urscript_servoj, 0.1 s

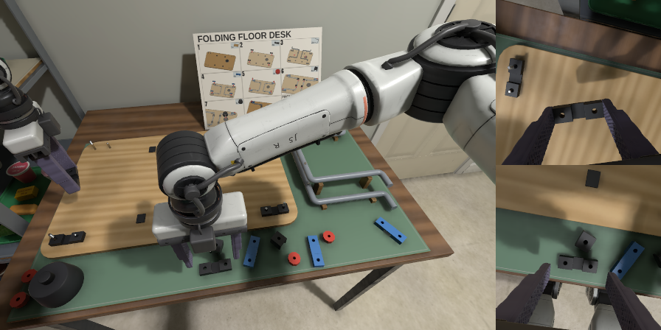R joints 95 7 -104 107 -89 76 -83, 331 31 81, 0 0 -100, 4 -100 0, 78. L joints 94 47 -102 70 -84 82 -44, 557 353 104, 0 -1 -100, 92 38 -1, 67. Torso joints 368. Base. Camera 148 -11 535, 66 -10 -74, -14 -99 0
servoj([1.6514, 0.1210, -1.8129, 1.8648, -1.5569, 1.3247, -1.4471]) # right
rq_move(99) # right
servoj([1.6320, 0.8154, -1.7771, 1.2290, -1.4677, 1.4332, -0.7748]) # left
rq_move(122) # left
set_torso([0.368])
set_base([0.000, 0.000, 0.0000])

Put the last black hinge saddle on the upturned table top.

servoj([1.6278, 0.7726, -1.7719, 1.1249, -1.4658, 1.4370, -0.7214]) # left
rq_move(138) # left
set_base([0.000, 0.000, 0.0005])
